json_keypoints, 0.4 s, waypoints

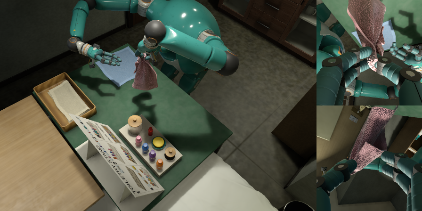R 478 -23 212, -39 91 -12, -75 -39 -53, 37, tips 0 -28 145, 12 26 146, -12 27 147. L 431 148 353, -21 -43 -88, 89 -46 1, 0, tips 0 9 146, 12 -4 146, -12 -4 147. Base. Camera 942 719 1057, -43 -40 -81, -73 68 5
{"right": {"points": [525.2, -132.4, 226.2, 499.2, -11.8, 227.5, 456.7, -34.0, 197.2], "thumb": [0.0, -27.6, 145.3], "index": [11.5, 25.8, 146.3], "middle": [-11.5, 26.7, 147.1]}, "left": {"points": [456.7, 199.6, 458.3, 440.1, 143.0, 353.3, 422.4, 152.2, 353.0], "thumb": [0.0, 9.2, 145.9], "index": [11.5, -3.6, 146.1], "middle": [-11.5, -4.1, 147.3]}, "base": [0.0, 0.0, 0.000]}

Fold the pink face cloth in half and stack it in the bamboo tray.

{"right": {"points": [522.1, -112.6, 227.0, 491.0, 6.6, 221.2, 443.0, -20.5, 205.6], "thumb": [0.0, -28.3, 145.2], "index": [11.5, 26.2, 146.2], "middle": [-11.5, 26.6, 147.2]}, "left": {"points": [454.6, 198.4, 459.2, 432.9, 145.2, 353.4, 416.6, 156.7, 352.8], "thumb": [0.0, -13.9, 132.9], "index": [11.5, 13.0, 137.7], "middle": [-11.5, 15.3, 137.3]}, "base": [-0.1, 0.5, 0.000]}
